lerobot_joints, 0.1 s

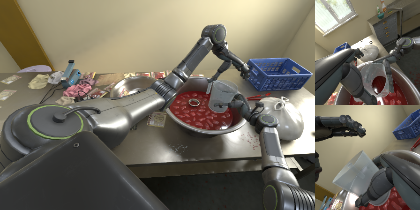R joints 53 -9 39 79 -42 0, 800 200 299, -17 96 -21, 98 17 0, 104, tips 18 -9 148, 25 114 149, 5 112 150, -15 111 146, -33 107 130. L joints 58 21 73 46 -97 -16, 800 195 409, -8 -10 -99, -76 65 0, 114, tips 18 40 128, 25 -148 131, 5 -150 131, -15 -149 128, -34 -141 108. Torso joints 877. Camera 121 57 830, 54 48 -69, 66 -75 0
{"right_j1.pos": 53.0, "right_j2.pos": -8.7, "right_j3.pos": 38.6, "right_j4.pos": 79.0, "right_j5.pos": -42.4, "right_j6.pos": 0.2, "right_grip.pos": 91, "right_thumb_x.pos": 18.2, "right_thumb_y.pos": -9.4, "right_thumb_z.pos": 147.6, "right_index_x.pos": 24.8, "right_index_y.pos": 113.7, "right_index_z.pos": 148.9, "right_middle_x.pos": 4.7, "right_middle_y.pos": 112.0, "right_middle_z.pos": 149.7, "right_ring_x.pos": -14.9, "right_ring_y.pos": 111.2, "right_ring_z.pos": 145.6, "right_little_x.pos": -33.0, "right_little_y.pos": 107.4, "right_little_z.pos": 129.6, "left_j1.pos": 57.9, "left_j2.pos": 20.9, "left_j3.pos": 73.0, "left_j4.pos": 46.5, "left_j5.pos": -96.7, "left_j6.pos": -16.0, "left_grip.pos": 100, "left_thumb_x.pos": 17.6, "left_thumb_y.pos": 39.9, "left_thumb_z.pos": 128.1, "left_index_x.pos": 24.8, "left_index_y.pos": -148.4, "left_index_z.pos": 130.8, "left_middle_x.pos": 5.0, "left_middle_y.pos": -149.7, "left_middle_z.pos": 131.5, "left_ring_x.pos": -15.0, "left_ring_y.pos": -148.6, "left_ring_z.pos": 128.0, "left_little_x.pos": -34.3, "left_little_y.pos": -141.2, "left_little_z.pos": 108.0, "t1.pos": 876.9}

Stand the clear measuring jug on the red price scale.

{"right_j1.pos": 53.0, "right_j2.pos": -8.7, "right_j3.pos": 38.8, "right_j4.pos": 78.9, "right_j5.pos": -42.4, "right_j6.pos": 0.3, "right_grip.pos": 78, "right_thumb_x.pos": 18.9, "right_thumb_y.pos": 17.5, "right_thumb_z.pos": 151.5, "right_index_x.pos": 25.1, "right_index_y.pos": 94.9, "right_index_z.pos": 150.5, "right_middle_x.pos": 5.3, "right_middle_y.pos": 99.4, "right_middle_z.pos": 149.0, "right_ring_x.pos": -14.9, "right_ring_y.pos": 107.5, "right_ring_z.pos": 146.0, "right_little_x.pos": -33.0, "right_little_y.pos": 107.1, "right_little_z.pos": 130.0, "left_j1.pos": 55.8, "left_j2.pos": 20.2, "left_j3.pos": 73.6, "left_j4.pos": 45.2, "left_j5.pos": -95.1, "left_j6.pos": -16.8, "left_grip.pos": 100, "left_thumb_x.pos": 17.6, "left_thumb_y.pos": 28.9, "left_thumb_z.pos": 137.4, "left_index_x.pos": 24.8, "left_index_y.pos": -137.4, "left_index_z.pos": 139.8, "left_middle_x.pos": 5.0, "left_middle_y.pos": -138.5, "left_middle_z.pos": 140.4, "left_ring_x.pos": -15.0, "left_ring_y.pos": -138.0, "left_ring_z.pos": 137.0, "left_little_x.pos": -33.9, "left_little_y.pos": -134.8, "left_little_z.pos": 113.8, "t1.pos": 876.9}
